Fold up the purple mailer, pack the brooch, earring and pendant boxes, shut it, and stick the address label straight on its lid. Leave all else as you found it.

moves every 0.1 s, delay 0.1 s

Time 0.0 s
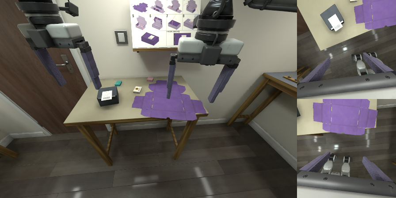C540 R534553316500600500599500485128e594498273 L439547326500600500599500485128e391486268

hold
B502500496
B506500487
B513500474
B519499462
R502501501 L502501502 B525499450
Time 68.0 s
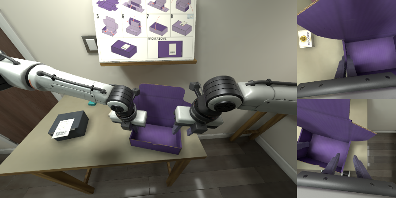C540 R536593310491597523599511495053e613528271 L483609320504597524598500482006e409521304

R513463497480518533500
R513468500478522534500
R513471503477522534500
R510473507477522534500
R507474513477522533500
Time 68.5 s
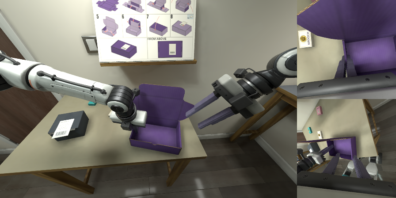C540 R542573310438578503569556455053e629535250 L483609320504597524598500482006e409521304

R503476521477522533500
R498478528478522533500e503515490
R492482534479522532500e499520498
R486485536480520530500e495531503
R478490527486514521500e492531508 L500500500
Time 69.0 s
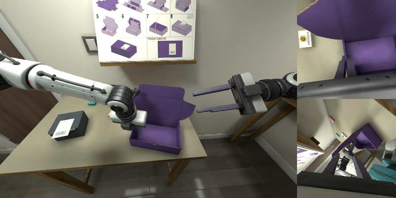C540 R543560322406530513504551414053e631545243 L483609320504597524598500482006e409521304

R472495517494507510500e491524510
R469497509499503503500e489519514
R471499506e489516514
R483500503500500500500e493510509
hold
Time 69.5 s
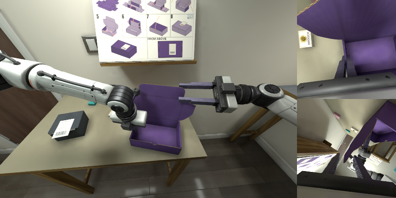C540 R529557332404513523483538409053e626558249 L484609320504597524598500482006e409521304

R500500500
hold
R500500500500500500460
R500500500500500500460
R500500500500500500460
hold
R500500500500500500462
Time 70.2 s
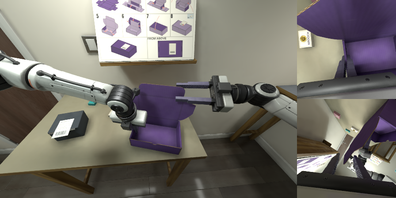C540 R527557332404513523483537409050e625558250 L484608320504597524598500482006e409521304

hold
R500500499503500500500
R499501494515500497500
R498502489527500495500
R498504488533501494500
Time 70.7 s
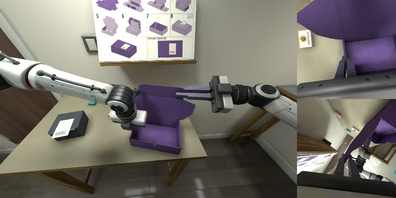C540 R527557331404512524484546413013e626559248 L484608320504597524598500482006e409521303

R498506490535501493500
R499508491535500493500
R499509493534500493500e498515487
R499510497534500493500e495517491
R500511501534500494500e491522494
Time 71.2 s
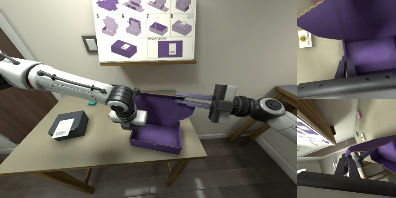C540 R526560325405506530492590458012e626567240 L484608320504597524598500482006e409521304

R501513506534500494500e487526497
R502514510535500493500e484527501
R502515514535500493500e480527505
R503517517534500493500e477527508
R503519519533500494500e475525511
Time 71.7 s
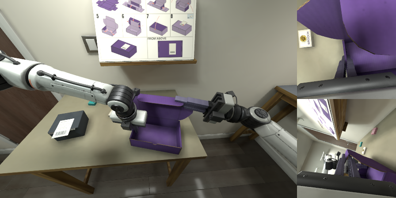C540 R527565329405497531504598522012e619580239 L484608320504597524598500482006e409521304

R503520519530500494500
R502512512517500496500
R501505504
R500502500500501500500
hold
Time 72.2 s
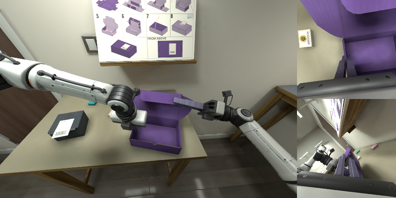C540 R528571336404492528511580559012e610588244 L484608320504597523598500482006e409521304

hold
hold
R500500501500500500500 L500500500500500500500
R501501501501500500500
hold
hold
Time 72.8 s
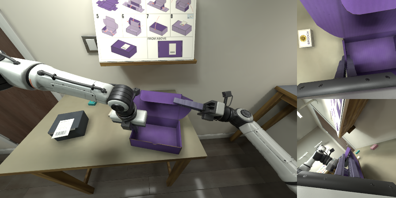C540 R528572336405491529511580559012e610589244 L484608320504597523598500483006e409521304

hold
R503496497485500502523
R506492493471500505500
R511490491466500506500
R514491491465499507500
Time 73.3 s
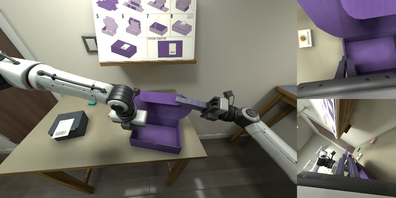C540 R530570334405495531507594535012e614585242 L484608320504597523598500483006e409521304

R519490491465500507500e523473490
R523490490467500507500e522471489
R529491489471500506500e517479487
R533492489475499505500e512486486
R535493489481499503500e508491487
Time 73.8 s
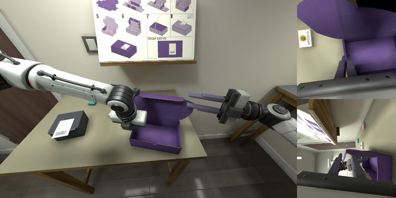C540 R542564328405503532495597475035e625572236 L483608320504597524598500482006e409521304

R535494490486500503500e505496488
R522497494492500502500e502500493
hold
hold
hold
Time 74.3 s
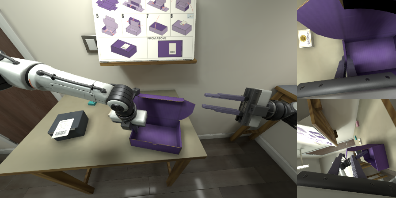C540 R554562325405506530492590458035e628569231 L483608320504597523598500482006e409521303

L500500500500500500540
L500500500500500500540
L500500500500500500540
L500500500500500500540
L500500500500500500533
hold
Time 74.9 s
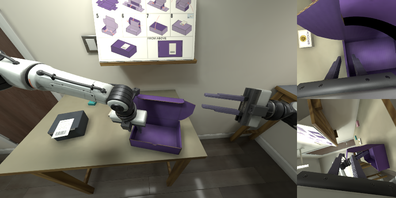C540 R554562325405506530492591458035e628570231 L483608320504597523598500482046e409521303

hold
hold
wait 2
R500504499512493492510 L500481500500500500515
R500509497524486484500 L497463501
R500510497528483482500 L484461507
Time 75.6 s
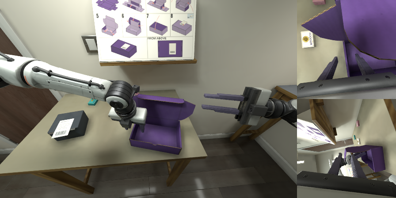C540 R554563325404510524502595470036e627570233 L483602320505597524598500482068e408519303

R500510497529483481500 L468468514
R500510497529483481500 L453477521e460498473
R501511498528483481500 L445486526e459504470
R502511498528483482500 L448494535499501501500
R502511499528484482500 L455500544498501501500
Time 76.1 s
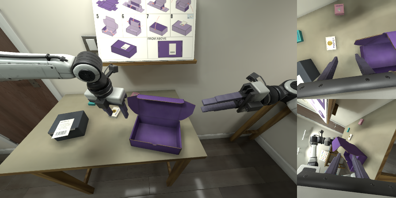C540 R554570323407536505536589529045e622569247 L462589331505597523598499482068e390517290

R503511500528484482500 L468509547498501501500
R503511501529483481500e500490508 L480519544498501501500
R503511501529483481500e502490505 L491531531
R504510501528483482500 L498537516501501501500
R504509502528483482500 L502525505
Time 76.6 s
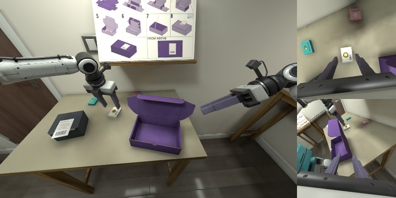C540 R556575323423564505542543580045e621564253 L448599351505598519598499480068e388523290

R504508503526485483500 L501509501
R502505501516491490500
R501502500506497497500
L501500500
hold
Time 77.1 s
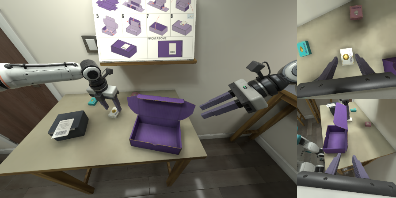C540 R557578324435575515531508595045e623563252 L449603352504598520598500480068e389525291

hold
hold
L501508501e502500502
L501516502e504502504
L501519503
L501518503
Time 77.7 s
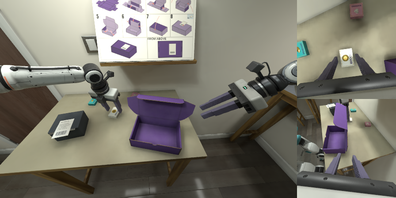C540 R557578324435575514531509595045e623563252 L449608353504598520598500480068e389526292

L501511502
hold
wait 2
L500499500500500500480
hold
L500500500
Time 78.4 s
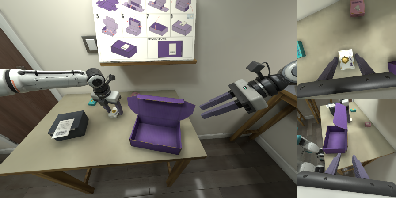C540 R557578324435575514531509595045e623563252 L449612353504598520598500480068e390528293

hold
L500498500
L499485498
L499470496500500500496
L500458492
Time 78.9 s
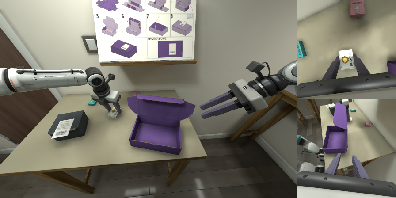C540 R557578324435575514531509595045e623563251 L449609353504598520598500480051e390527293

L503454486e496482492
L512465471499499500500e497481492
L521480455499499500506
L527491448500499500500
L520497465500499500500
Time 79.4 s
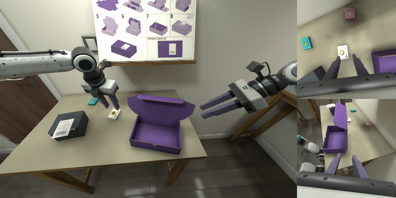C540 R557578324435575514531509595045e623563252 L454590340504598520598500480047e387519288

L508500487
hold
L500500500500500500521
L492501512
L479503531500501500500
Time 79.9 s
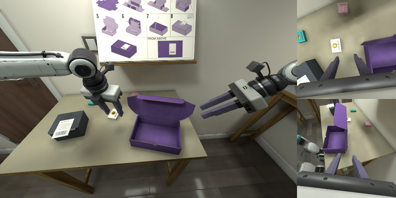C540 R557578324435575514531509595045e623563252 L459589331504598521598500482068e388518288

L474510538499502500500
L479519534
L487527523500501500500
L496533512e501510504
L500526505e503505504
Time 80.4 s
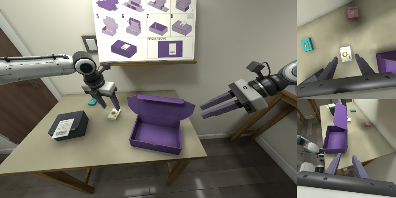C540 R557578324435575514531509595045e623563252 L449597347504598519598500479069e386523289

L501512502e500503501
L500502500
hold
hold
hold
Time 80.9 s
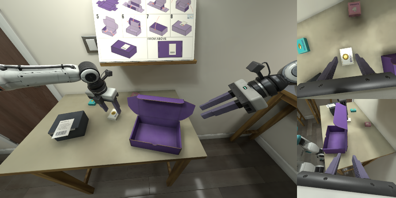C540 R557579324435575514531509595045e623563252 L449604348504598520598500479069e387525290

L501508502
L501516503500499500500
L501519503
L501517503500499500500
L500510502
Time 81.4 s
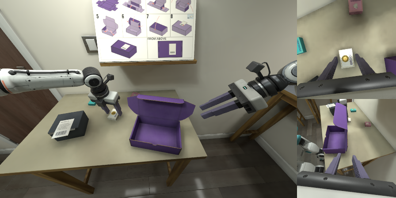C540 R557579324435575514531509595045e623563252 L449610349504598520598500480069e388527291

L500504501
hold
hold
L500499500501500500479
hold
hold
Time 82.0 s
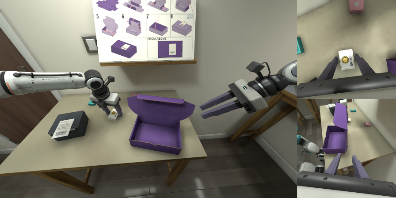C540 R557579324435575514531509595045e623563252 L449612350504598520598500481069e389528292

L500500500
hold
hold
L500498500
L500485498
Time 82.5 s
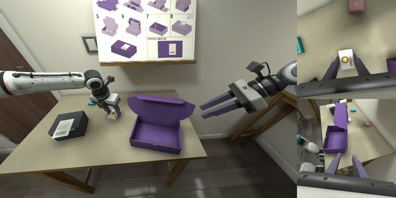C540 R557579324435575514531509595045e623563252 L449612350504598521598500481051e388528292

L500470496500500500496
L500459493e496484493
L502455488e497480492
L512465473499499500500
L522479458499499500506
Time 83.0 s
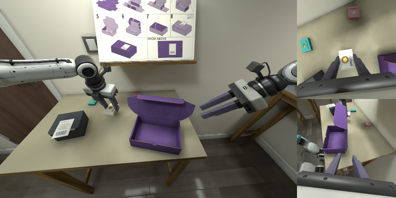C540 R557578324435575514531509595045e623563252 L450595346504598521598500480052e386522289

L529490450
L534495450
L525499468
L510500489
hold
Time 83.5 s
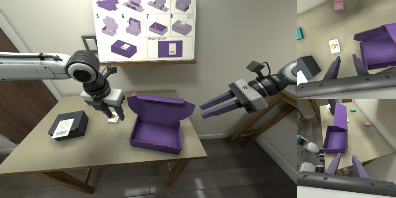C540 R557578324435575514531509595045e622563252 L464589324503598521598501482048e389517290

L499500500500500500521
L490501512500499500500
L476503531500497500500
L469510539499495500500
L472519536500496500500
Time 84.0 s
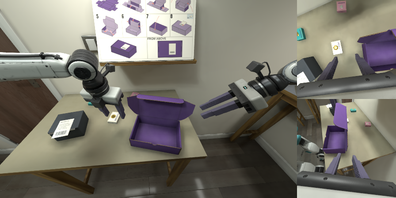C540 R557578324435575514531509595045e622563252 L459589330503598521599500484069e387518289

L482527526501498500500
L493534514e500510503
L499528506
L501512502500500500500
hold
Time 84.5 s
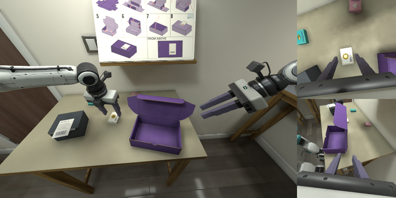C540 R557578324435575514531509595045e623563252 L451603342502598521599500487069e386525289

hold
L500501500
L500508501
L500516502500499500500
L500519503
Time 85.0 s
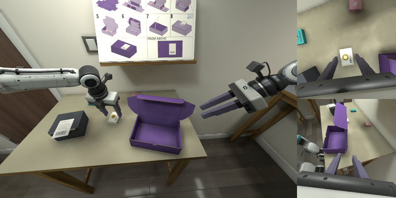C540 R557578324435575514531509595045e623563252 L451606342502598520599500488069e386525290

L501518503
L500511502
hold
L500500500
hold
L500500500500500500479
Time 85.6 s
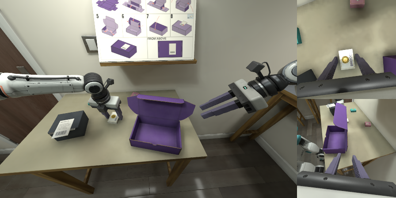C540 R557578324435575514531509595045e623563252 L451612343502598520599500488069e387528291

hold
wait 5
L500500500500500500496
hold
hold
L500492499
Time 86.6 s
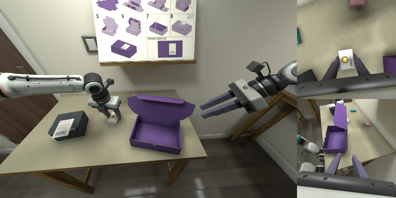C540 R557578324435575514531509595045e623563252 L451612343502598520599500488051e387528291

L500484498
L500480498
L500482498
L500489499
hold
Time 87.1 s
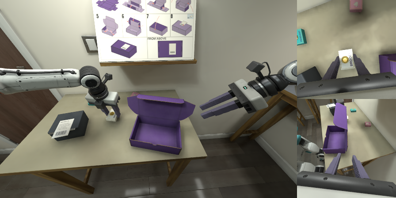C540 R557578324435575514531509595045e623563252 L451604342503598521599500488051e386526290

L500500500
hold
L500497500
L500482498e499491497
L501468493e498484494
L508468481e499486495
